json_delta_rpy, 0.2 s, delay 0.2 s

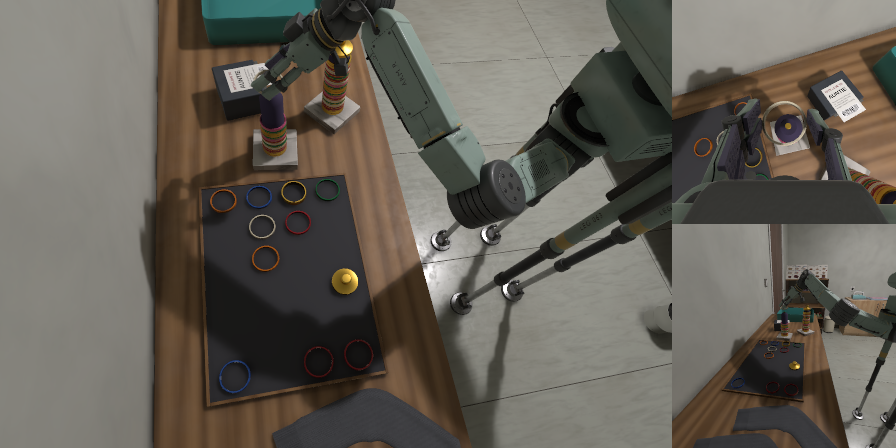R 839 -197 265, 63 -18 -75, -34 -94 -6, 59. Base. Camera 881 383 841, -17 -39 -91, -98 20 9

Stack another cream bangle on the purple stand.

{"arm": {"position": {"x": -0.3, "y": -0.5, "z": -1.8}, "grip": 0.46}}
